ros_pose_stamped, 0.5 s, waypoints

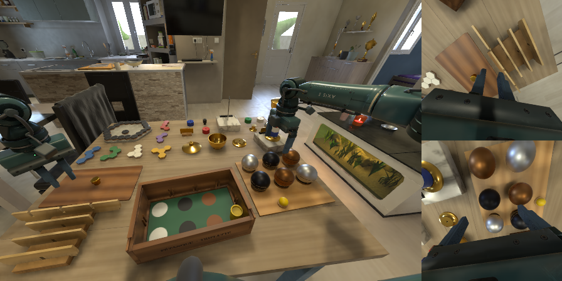R 561 -326 151, 0 0 -100, -99 -12 0, 110. L 436 375 163, 0 0 -100, -69 73 0, 26. Base. Camera 117 -10 486, 82 -9 -57, -11 -99 0
right_pose: {position: {x: 0.5608, y: -0.3260, z: 0.1509}, orientation: {x: 0.749, y: -0.663, z: -0.001, w: 0.001}}
right_gripper: {position: 0.1100}
left_pose: {position: {x: 0.4358, y: 0.3745, z: 0.1632}, orientation: {x: -0.369, y: 0.929, z: -0.001, w: 0.001}}
left_gripper: {position: 0.0256}
base: {forward: 0.0000, left: 0.0000, turn_left: 0.000}

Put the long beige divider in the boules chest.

right_pose: {position: {x: 0.5608, y: -0.3260, z: 0.1508}, orientation: {x: 0.749, y: -0.662, z: -0.001, w: 0.002}}
left_pose: {position: {x: 0.4219, y: 0.4027, z: 0.1323}, orientation: {x: -0.681, y: 0.732, z: -0.002, w: 0.000}}
base: {forward: -0.0002, left: -0.0001, turn_left: 0.000}
